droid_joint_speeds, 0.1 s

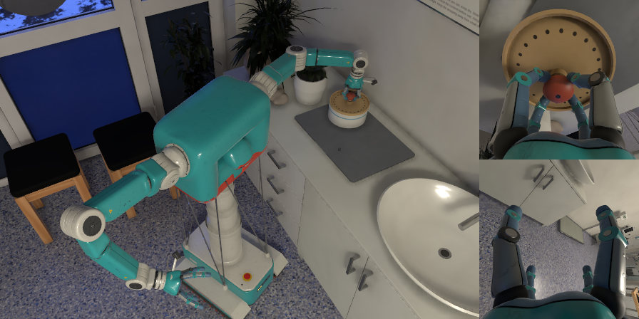R joints -11 108 -56 121 62 44 81, 283 -423 124, 73 57 -38, 65 -75 12, 126, tips 0 -73 123, 72 0 123, 0 72 123, -72 0 123. L joints -26 78 29 72 -101 91 -56, 200 761 142, -4 1 -100, 91 -42 -4, 38, tips 0 24 122, 26 0 122, 0 -27 122, -26 0 122. Torso joints 422. Base. Camera 827 -832 1442, -45 52 -73, 78 62 -3

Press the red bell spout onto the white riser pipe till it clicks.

[0.00, 0.00, 0.00, 0.00, 0.00, 0.00, 0.00, 0.00, 0.000, 0.000, 0.000, 0.000, 0.000, 0.000, 0.000, 0.000, 0.000, 0.000, 0.000, 0.000, -0.08, 0.10, 0.14, 0.06, 0.05, 0.05, 0.03, 0.81, 0.000, 0.000, 0.000, 0.000, 0.000, 0.000, 0.000, 0.000, 0.000, 0.000, 0.000, 0.000, -0.001, 0.000, 0.000, 0.00]
